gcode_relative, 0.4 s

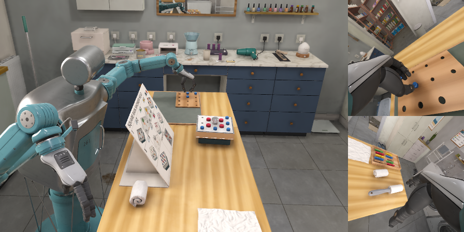R 465 -553 1073, 0 0 -100, 87 -50 0, 96, tips 15 -12 123, 21 106 124, 4 106 125. L 464 693 898, 0 -1 -100, -87 -50 0, 23, tips 15 -28 124, 24 -66 125, 7 -66 125. Base. Camera 836 -1047 1588, -23 87 -44, 97 26 1

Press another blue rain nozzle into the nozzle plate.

T2 G91 G1 X-0.7 Y2.8 Z-10.5 A-0.1 B0.0 C0.3 S22.6
